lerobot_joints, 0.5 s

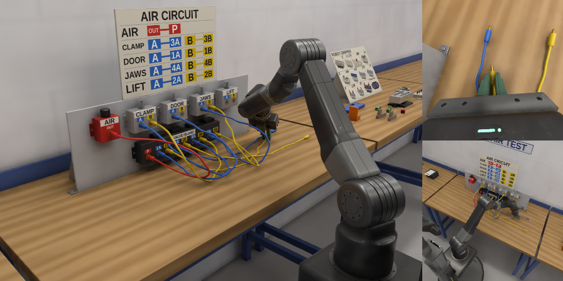R joints 14 50 68 -33 46 70, 686 -303 16, 21 -45 -87, -90 -43 0, 12. Torso joints 353. Base. Camera -362 846 555, 73 -59 -34, -64 -77 -1
{"j1.pos": 14.1, "j2.pos": 50.4, "j3.pos": 68.2, "j4.pos": -32.7, "j5.pos": 46.1, "j6.pos": 70.3, "grip.pos": 11, "t1.pos": 353.3, "forward.pos": 0.0, "left.pos": 0.0, "turn_left.pos": 0.0}

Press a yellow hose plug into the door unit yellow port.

{"j1.pos": 12.5, "j2.pos": 45.5, "j3.pos": 68.2, "j4.pos": -29.6, "j5.pos": 49.1, "j6.pos": 64.6, "grip.pos": 0, "t1.pos": 353.4, "forward.pos": 0.1, "left.pos": 0.0, "turn_left.pos": 0.0}
